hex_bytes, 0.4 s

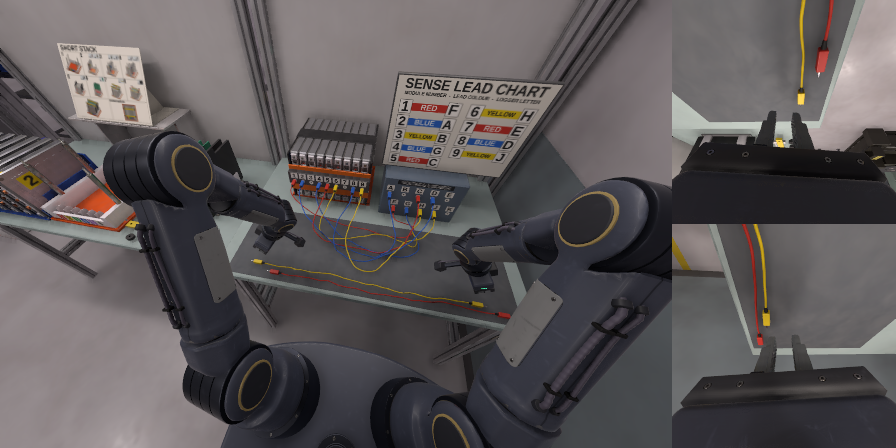R 431 635 294, 48 88 -3, 6 0 100, 22. L -246 636 437, -45 87 18, -36 0 -93, 22. Base. Camera 718, 0 77 64, 100 0 0

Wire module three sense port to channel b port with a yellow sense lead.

8136C09058D87FE97ACD679594E94D7388036B0CD6800800800
